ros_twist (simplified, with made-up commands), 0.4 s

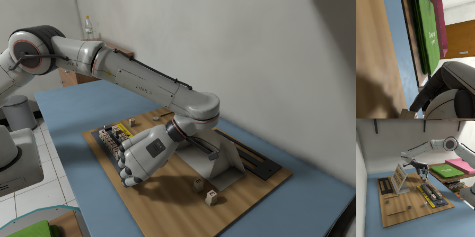R 406 -353 51, -19 61 -77, -95 -30 0, 6, tips 22 47 176, 23 85 178, 10 64 90, -14 61 80, -32 59 73. Base. Camera 248 -809 511, 51 71 -49, 81 -58 0

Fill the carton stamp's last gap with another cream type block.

twist: {linear: {x: 0.001, y: 0.000, z: -0.021}, angular: {x: 0.00, y: 0.00, z: 0.00}}
gripper: {position: 0.000}
thumb: {thumb_x: 0.000, thumb_y: 0.000, thumb_z: 0.000}
index: {index_x: 0.000, index_y: 0.000, index_z: 0.000}
middle: {middle_x: 0.000, middle_y: 0.000, middle_z: 0.000}
ring: {ring_x: 0.000, ring_y: 0.000, ring_z: 0.000}
little: {little_x: 0.000, little_y: 0.000, little_z: 0.000}
cmd_vel: {linear: {x: 0.000, y: 0.000}, angular: {z: 0.000}}
